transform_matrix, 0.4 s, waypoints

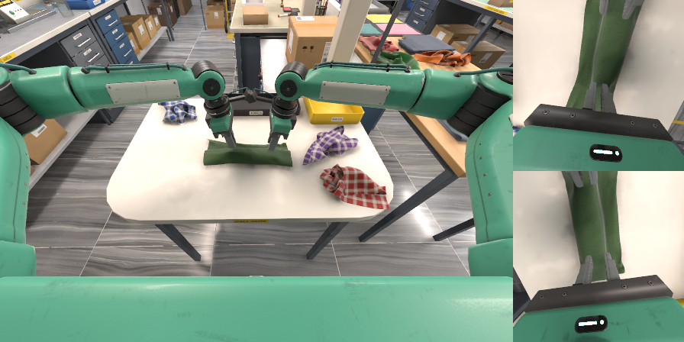R 577 -49 58, 0 18 -98, 100 1 0, 23. L 580 80 60, 1 -18 -98, -100 0 -1, 10. Base. Head 0 52. Camera 131 0 488, 61 0 -79, 0 -100 0
right matrix: -0.005 1.000 0.001 0.577 0.984 0.005 0.177 -0.049 0.177 0.002 -0.984 0.058; gripper: 0.023
left matrix: -0.005 -1.000 0.012 0.580 -0.984 0.003 -0.175 0.080 0.175 -0.012 -0.984 0.060; gripper: 0.010
base: 0.000 0.000 0.000
head: -0.001 0.908

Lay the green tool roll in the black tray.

right matrix: -0.005 1.000 -0.001 0.577 0.984 0.005 0.176 -0.049 0.176 0.000 -0.984 0.058; gripper: 0.017
left matrix: -0.005 -1.000 0.012 0.580 -0.984 0.003 -0.176 0.080 0.175 -0.013 -0.984 0.060; gripper: 0.004
